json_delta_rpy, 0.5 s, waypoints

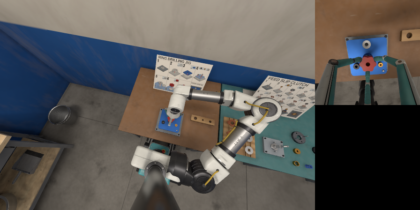R 320 -14 116, 0 0 -100, -51 -86 0, 43, tips 0 -27 199, 25 14 199, -24 14 199. Base. Camera 85 11 954, 34 11 -93, 30 -95 0

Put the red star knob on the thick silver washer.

{"arm": {"position": {"x": 1.8, "y": -1.3, "z": -1.0}, "rotation": {"roll": 0.0, "pitch": 0.1, "yaw": -78.6}, "grip": 0.16, "thumb": {"thumb_x": 0.0, "thumb_y": 15.9, "thumb_z": -3.9}, "index": {"index_x": -24.0, "index_y": -11.2, "index_z": -8.0}, "middle": {"middle_x": 22.0, "middle_y": -13.9, "middle_z": -8.0}}, "base": {"forward": -0.1, "left": 0.0, "turn_left": 0.0}}
